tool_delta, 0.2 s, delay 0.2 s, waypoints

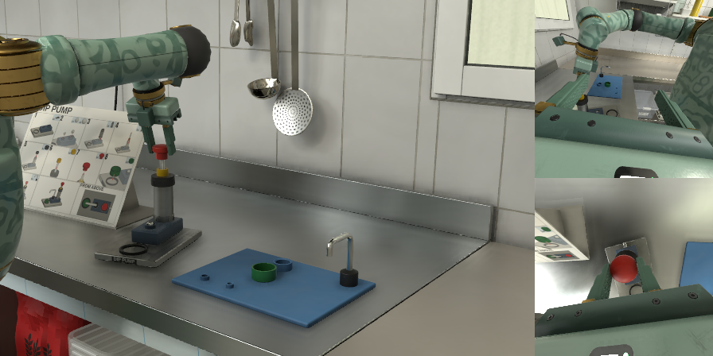R -237 326 1600, 13 95 29, 92 0 -38, 40. L -495 195 1588, 80 7 -60, -61 12 -79, 110. Base. Camera 546, 0 24 97, 100 -1 0

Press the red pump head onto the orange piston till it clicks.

R495500516500499500491 L499499500 B500500500
